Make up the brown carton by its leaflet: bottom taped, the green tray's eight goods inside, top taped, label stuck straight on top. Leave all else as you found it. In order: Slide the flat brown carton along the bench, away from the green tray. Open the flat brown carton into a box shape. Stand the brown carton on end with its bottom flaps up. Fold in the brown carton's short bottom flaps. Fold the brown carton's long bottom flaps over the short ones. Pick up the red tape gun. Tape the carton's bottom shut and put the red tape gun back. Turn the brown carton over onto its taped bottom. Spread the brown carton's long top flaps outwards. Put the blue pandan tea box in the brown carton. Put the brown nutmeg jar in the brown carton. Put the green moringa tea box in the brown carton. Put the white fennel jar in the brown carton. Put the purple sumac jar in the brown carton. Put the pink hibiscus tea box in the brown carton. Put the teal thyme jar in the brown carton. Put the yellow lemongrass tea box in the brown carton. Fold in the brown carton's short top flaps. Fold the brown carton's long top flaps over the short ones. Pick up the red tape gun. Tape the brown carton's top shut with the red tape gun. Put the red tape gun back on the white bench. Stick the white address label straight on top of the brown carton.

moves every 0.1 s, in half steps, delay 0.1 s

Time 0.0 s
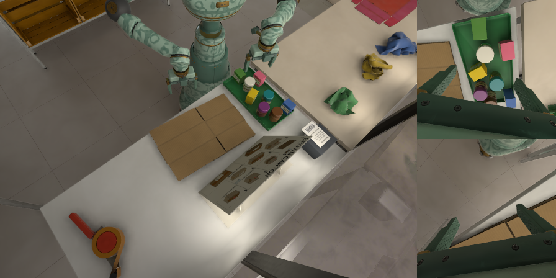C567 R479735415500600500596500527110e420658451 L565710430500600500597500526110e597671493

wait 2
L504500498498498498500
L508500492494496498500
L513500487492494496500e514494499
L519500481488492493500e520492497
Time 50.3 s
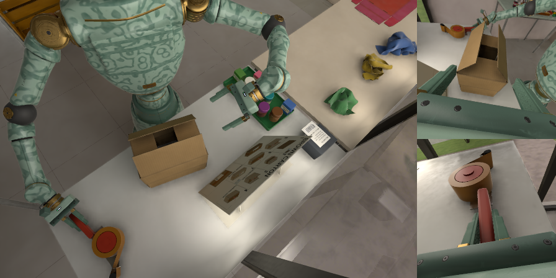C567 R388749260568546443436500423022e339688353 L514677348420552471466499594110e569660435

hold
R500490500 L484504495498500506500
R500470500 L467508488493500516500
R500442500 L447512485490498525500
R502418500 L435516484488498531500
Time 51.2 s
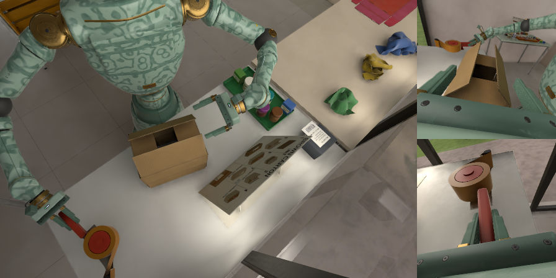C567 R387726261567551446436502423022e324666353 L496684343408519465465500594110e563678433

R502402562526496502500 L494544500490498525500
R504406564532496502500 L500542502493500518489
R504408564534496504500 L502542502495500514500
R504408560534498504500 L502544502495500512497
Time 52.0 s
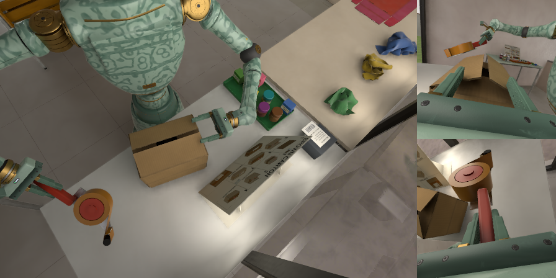C567 R388688287559579483438531428022e317644357 L496700343407489464464500593087e552694434

R514418539534498504500e517472479 L502528502498500506500
R514420535534496504500 L502528502500500504500
R516424531534496504500 L502520502500500502500
R516428531534496504500
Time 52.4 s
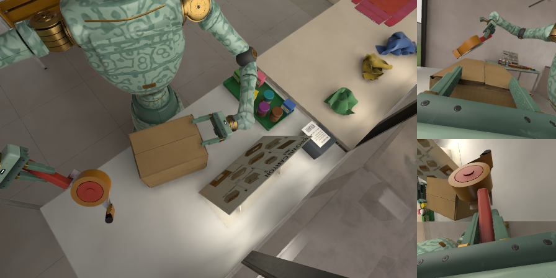C567 R390672295554584506437545437022e322638351 L496704343409481464463500593090e550698433

R518432529536496504500
R521436525536496504500
R521440521536496504500
R521444521534496504500
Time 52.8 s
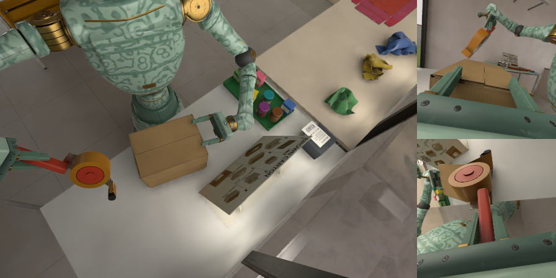C567 R393658301548582530435556449022e331631344 L496704343409480464463500593090e549698433

R521448519534498506500
R523454519536496506500
R529460522536496504500
R539464522534498504500
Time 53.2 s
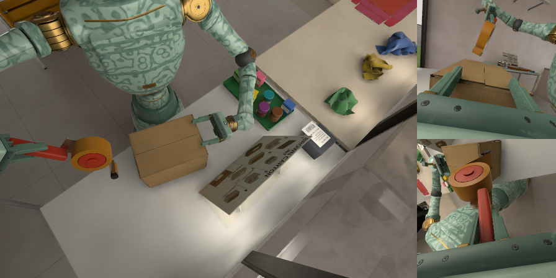C567 R396650306541576550432562461022e339626340 L496704343409480464463500593090e549698433

R562470528524498505500
R584480535514498505500
R596488538506500502500
R602492538502500502500
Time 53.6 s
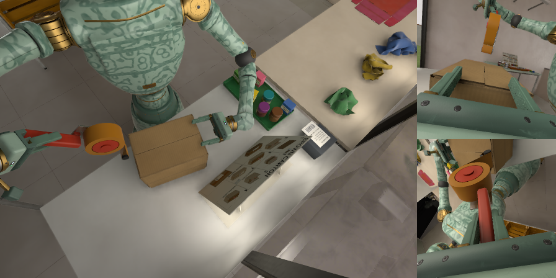C567 R411644313536568563428564472022e351625335 L496704343409480464463500593090e549698433

R604492540e545506483
R604492540502498502500
R602492538500498502500
R604492538500500502500
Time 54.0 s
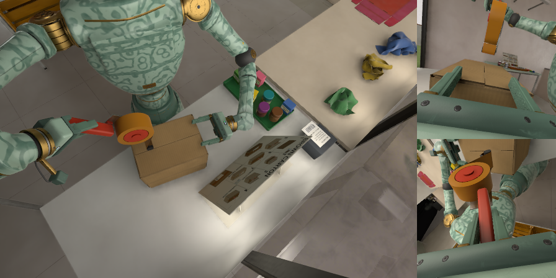C567 R433643322534570563426561471022e362625331 L496704343409480464463500593090e549698433

R604492538500500504500
R602494538498500506500
R602494538498500506500
R602496538498500506500
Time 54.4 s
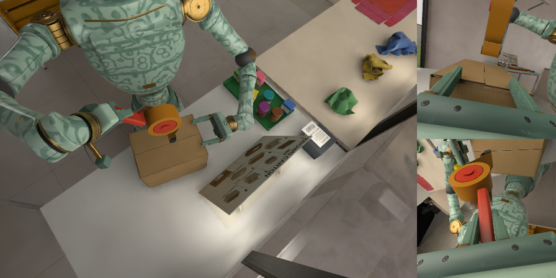C567 R455642330530573561423556470022e380623330 L496704343409480464463500593090e549698433

R600498538498500506500
R596502536498500506500
R584514529500500504500
R571524524500500504500
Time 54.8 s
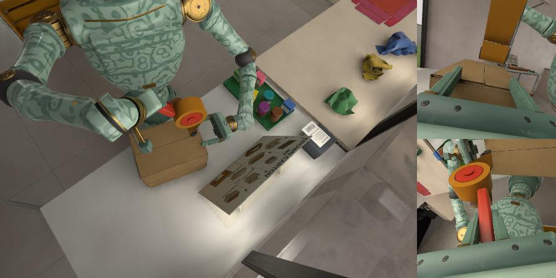C567 R476643338525577559419550469022e400621333 L496704343409480464463500593090e549698433

R551526517498500502500 L500514500
R535522512498500500500
R518512505
R506502500
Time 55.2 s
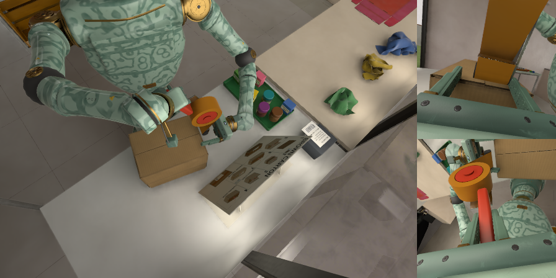C567 R486649342523578558418547468022e407623335 L496704343409480464463500593090e549698433

R500496498502500498500
hold
hold
R508506500500500500500
